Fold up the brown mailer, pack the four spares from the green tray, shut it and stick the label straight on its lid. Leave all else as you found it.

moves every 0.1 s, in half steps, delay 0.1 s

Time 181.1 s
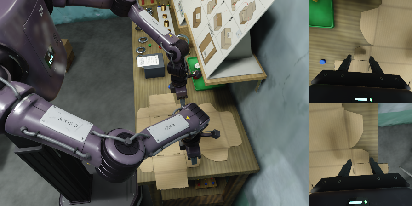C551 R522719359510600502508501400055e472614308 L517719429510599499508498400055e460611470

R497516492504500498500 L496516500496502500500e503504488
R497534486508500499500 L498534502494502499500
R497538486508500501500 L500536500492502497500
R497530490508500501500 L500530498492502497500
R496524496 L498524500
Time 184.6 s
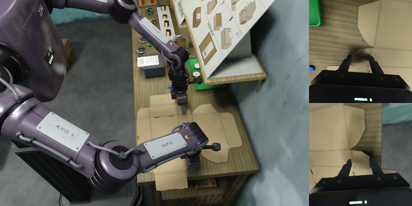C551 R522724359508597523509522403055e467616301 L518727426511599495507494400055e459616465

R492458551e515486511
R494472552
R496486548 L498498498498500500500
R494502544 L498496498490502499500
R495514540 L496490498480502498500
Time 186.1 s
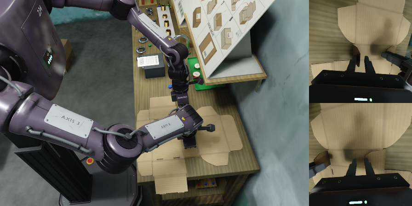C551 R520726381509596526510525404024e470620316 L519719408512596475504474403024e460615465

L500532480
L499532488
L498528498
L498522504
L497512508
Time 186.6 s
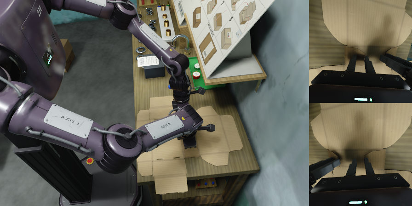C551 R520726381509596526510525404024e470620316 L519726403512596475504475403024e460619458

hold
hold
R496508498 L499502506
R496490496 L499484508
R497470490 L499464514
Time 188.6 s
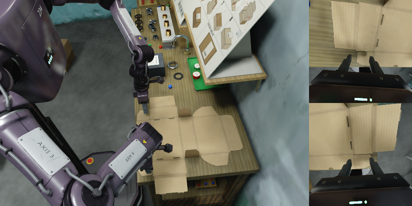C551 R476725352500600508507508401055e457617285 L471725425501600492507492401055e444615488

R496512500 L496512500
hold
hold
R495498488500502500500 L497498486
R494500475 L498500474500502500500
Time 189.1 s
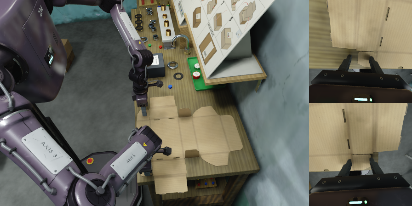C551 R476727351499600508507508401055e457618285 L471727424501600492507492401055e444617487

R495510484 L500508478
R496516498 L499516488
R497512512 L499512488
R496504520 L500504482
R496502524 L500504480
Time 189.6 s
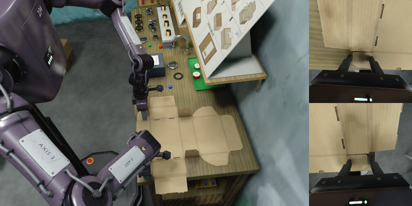C551 R475729350499600506506507400055e456618284 L471729421501600494506494400056e446619484

R499500516 L499502484
R499494512 L499496484
R499486512 L499486486
R497476516500500500500 L499476484498500500500
R496470518494500499500 L498472482506500501500
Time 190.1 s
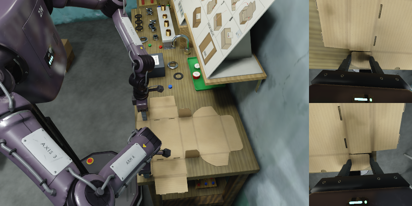C551 R475727351499600504506504400056e457618286 L471727420500600496506496400056e447619483

R496470524488500499500 L498470478512500501500e529494466
R498470528484500499500 L498470472516500501500
R497472534484500499500 L501472468516500501500
R497478530490500499500 L500478472510502501500
R500488500510500499500 L498490502490502499500
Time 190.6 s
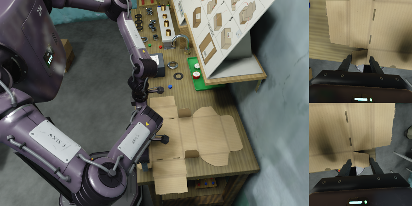C551 R475719355500599488506488401056e463619297 L471719415499599512506512401056e455618471

R501498470528500500500 L495498532472500498500
R501498470522500500500 L495498532476500498500
R499496490510498499500
hold
hold
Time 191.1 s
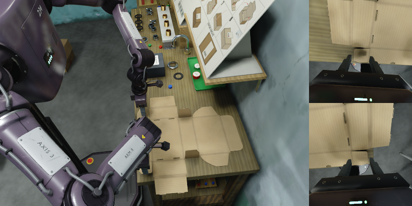C551 R475719351500600502507502400055e457616284 L471719420500600498506498400055e448616484

hold
hold
R497526492504500500500e498502500 L496522502490500499500
R499550488508500501500 L496542500480500498500
R498544500 L499536494478500498500
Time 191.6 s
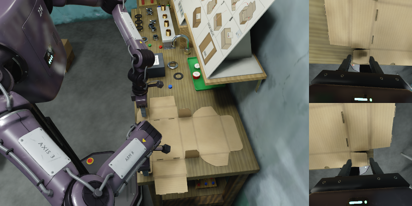C551 R475725349499600505507505400055e456617284 L471724420500600491506491401055e445617486

R497524512504500500500 L501516486478500498500
R499510512 L500490478478500498500
R500502504502500498500 L500466474482498498469
L499456460488500499500e508488503
L498458448e521492488
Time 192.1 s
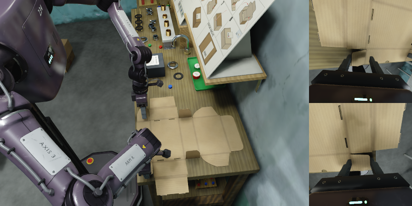C551 R475728350500600506507506400056e456618285 L472720415502597475506475403053e442615490

L501472446
R500498502502500500500 L502488450
R500496502510500501500 L500502456
R498490504518500502500 L499514462
R497474512524500500500 L499524466
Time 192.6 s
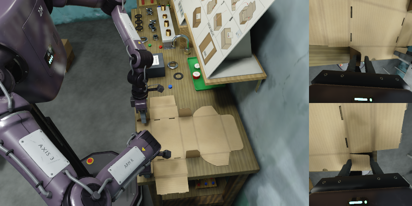C551 R475727351499599514507514401055e454617282 L472718402502597475506475403024e447619483

R496458522526500500469 L499530468
R495454532516500501500 L498532478
R494458542 L499530488
R496470550e524502522 L498524496
R498484552500500500500e526508530 L500516500e505502490
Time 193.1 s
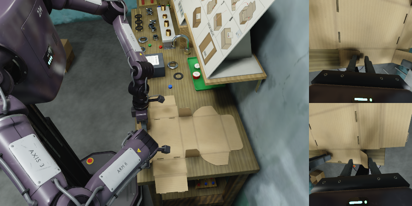C551 R475717360498597526506526404032e454615279 L472726396502597475506475403024e448623476

R496502548e521516534
R496518542
R497528534
R497532530
R496532520
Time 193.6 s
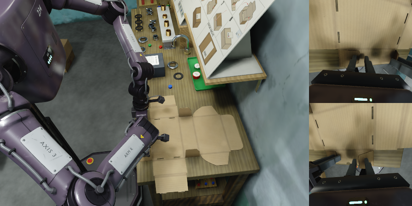C551 R474721371498597526506526404024e457619287 L472726396501597475506475403024e449623476

R497530512
R497524506
R498516502
hold
hold
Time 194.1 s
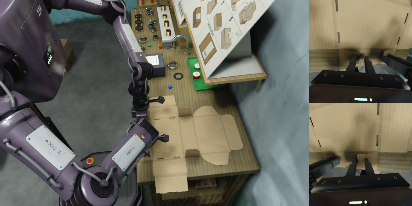C551 R474726373498597526506526404024e457623291 L472726396502597475506475403024e449623476

hold
R500504500 L500506502
R500486496 L499490506
R501466492 L499470510
R500452482496500500500e506472480 L496452518502500500500
R498446474492500499500e508470481 L494446528508500501500
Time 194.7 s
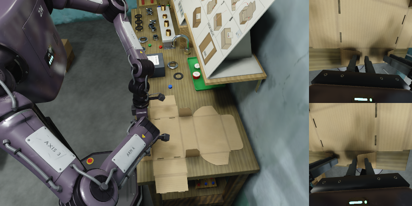C551 R474720371498597524506524403024e458620288 L473720398501597475506475403024e448620479

R499444464488500499500e508470483 L495444538512500499500
R499448460484500497500e507472485 L502448542516500499500
R500466472489502483500e499480484 L541462534514500499500
R501486486495502469500e486494479 L580480525512500497500
R501496494497502466500e480504480 L597490520512500497500
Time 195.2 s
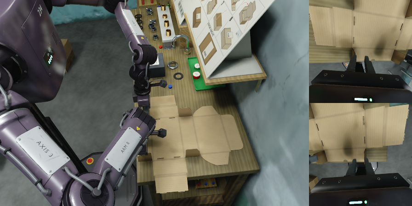C551 R474710363507599515507515401024e458614284 L479709407502599486506486401024e451614482

R498498496497504464500 L599494518510500497500
R498496496499504462500 L599498518510498497500
R496496496499502464500e489494485 L595500520510498495500e537484447
R498496496497502466500 L583502517510500495500
R500496496499502468500e535478519 L571504516510500495500
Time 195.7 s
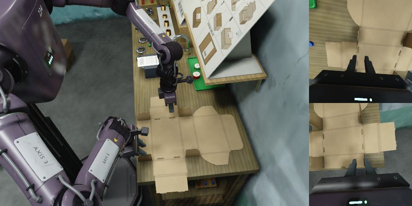C551 R475709362540591512509510401024e453614278 L506709412505600497506496400024e460610470

R498498496499502470500 L547502512
R500498496498504472500 L520500506
R498500498498504472500e561496583
R498500500500502476500e521532560
R496500498500502482500e480558522
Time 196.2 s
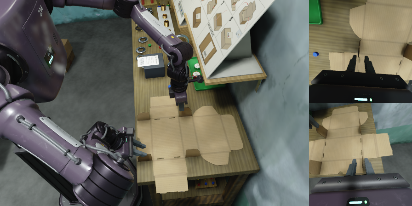C551 R475709361564576510509506401024e467612295 L515710414507600500506500400024e464609463

R495500492499502484500e471562514
R499498494499502484500e476554522
R496500502501502484500e468554517
R486500523505500490500e425566480
R489500515503500490500e379570440
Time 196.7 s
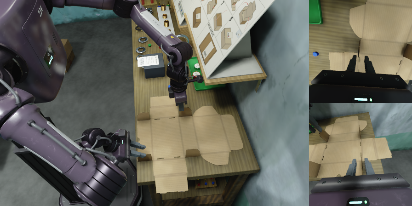C551 R474709362573568510509506401024e455629297 L515710414507600500506500400024e464609463

R506498478495502486500e379550436
R508496473495502486500e427524466
R505498488499500488500e468514493
R502500498499500490500e482512504
R500500500499502490500
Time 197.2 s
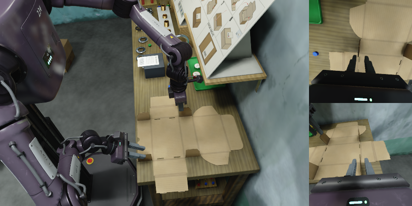C551 R475709359580559508508502400024e436638289 L514710414507600500506500400024e464609463

R498498502499502488500e471516506
R496500502500500480500e432530502
R496500498498502472500e411534506
R497500494498502480500
Re480506504 L498498502
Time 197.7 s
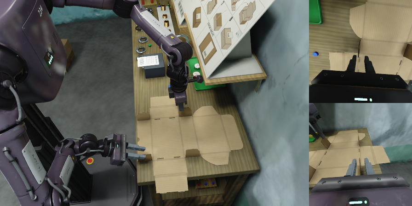C551 R475709358589545506506500400024e422644291 L514709414507600500506500400024e464609463

R502498502500500498500
R500500502
hold
L498500500
R501508506e494504505 L502508502500500498500
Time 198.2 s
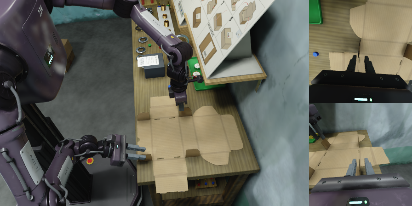C551 R475710358590544506506500400024e421644291 L514710414507600500506500400024e464609463

R507520511e483510511 L508518505500502496500
R509536507e473514516 L512532505
R510544503e468514517 L510540503
R506530501e481508512 L504526500
hold
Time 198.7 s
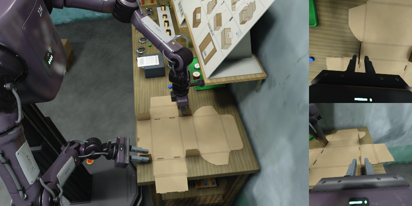C551 R478718360590544505506500400024e415647294 L517717415508600500506500400024e464612460

hold
R498498500500500500476 L498498502500500498476
hold
hold
R498500502
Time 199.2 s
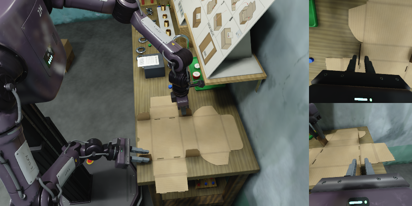C551 R478718360590544506506500400010e414647295 L517718415509600500505500400024e463612459

hold
hold
R498500500500500502500
R504498500499500516500
R510498501497500532500 L496498502500500498500
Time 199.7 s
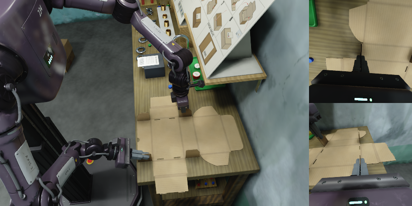C551 R478718360587549505506500400002e415646293 L517717415509600500506500400001e463612459

R514498501499500538500 L494498499501500494500
R514500501499500538500 L494498499501500492500
R514500501497500538500 L494498499501502488500
R514502503497500538500 L492498499501502484500
R514504503497500538500 L490498501502502482500
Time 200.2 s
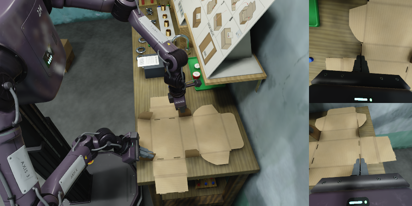C551 R482718360567574504506500400002e419641286 L516717414518598501506500400001e462612463

R514504503499502538500 L490498501500502480500
R514506503499502538500 L488498501500502478500
R514506503497500536500 L486498501500502476500
R512506503497500536500 L486500499500502474500
R512508501497502538500 L484500499502502472500e490500519
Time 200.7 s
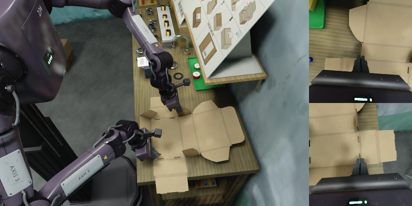C551 R486718361536593502507500400002e413644288 L514716415538592503506500400001e458613472

R512508499497504536500 L484502499503502470500e495496514
R512510499497504536500 L486502501501502470500
R512512501497502538500 L486504501501502470500
R510512503497502538500 L486506501502502472500
R508514503497502538500 L486508501505502470500
